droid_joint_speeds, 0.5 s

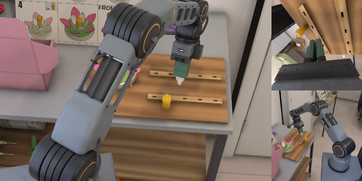R joints 42 50 75 -6 78 84, 410 -342 101, -35 18 -92, 76 -52 -39, 5. Torso joints 496. Camera -421 -69 1069, 63 -10 -77, -17 -99 0

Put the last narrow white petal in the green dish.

[-0.27, -0.24, 0.27, 0.64, -0.23, 1.41, 1.00, 0.000]
